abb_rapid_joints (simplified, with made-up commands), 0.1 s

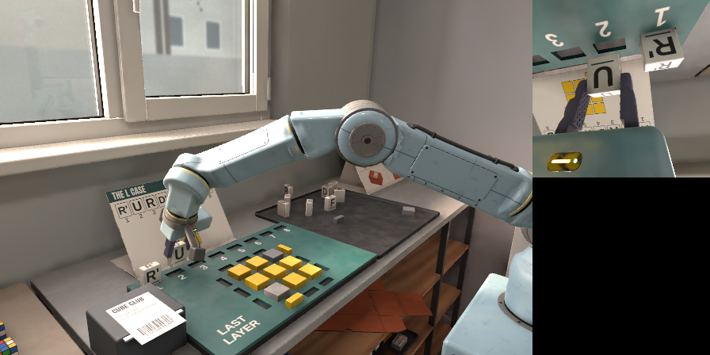R joints -40 61 -7 54 -26 53 28, 687 415 80, 42 1 -91, -4 100 0, 39. Torso joints 428. Camera 40 817 445, 65 -71 -26, -73 -68 1
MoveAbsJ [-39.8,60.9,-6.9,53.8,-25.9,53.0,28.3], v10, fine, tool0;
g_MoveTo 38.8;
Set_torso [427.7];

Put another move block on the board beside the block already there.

MoveAbsJ [-40.8,63.0,-7.8,51.0,-26.0,54.6,30.1], v150, fine, tool0;
g_MoveTo 0.0;
